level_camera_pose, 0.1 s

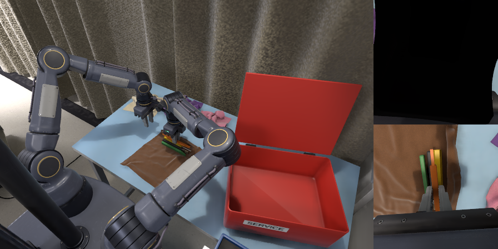R -49 818 700, 0 100 0, 53 0 85, 11. L -178 790 783, 0 100 0, -54 0 -84, 26. Base. Camera 868, 0 72 70, 100 0 0
R488705425500600500553500585011 L456698446500600500446500416026 B500500500

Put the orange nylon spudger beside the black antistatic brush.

R486706423500600500554500584009 L456697446
